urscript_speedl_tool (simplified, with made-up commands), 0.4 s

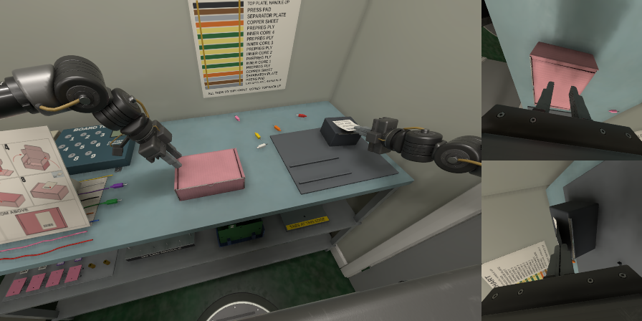R 443 425 554, -25 40 88, 10 92 -39, 0. L -199 416 390, 39 91 11, -22 -3 97, 30. Base. Head -10 47. Camera 541, 0 73 68, 100 0 0

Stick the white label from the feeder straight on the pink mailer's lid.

right: speedl(in_tool([0.001, -0.124, -0.055, 0.00, 0.00, 0.00]), a=5)
right: rq_move(255)
left: speedl(in_tool([0.000, 0.000, 0.000, 0.00, 0.00, 0.00]), a=5)
left: rq_move(185)
set_base([0.000, 0.000, 0.000])
set_head([0.00, 0.00])
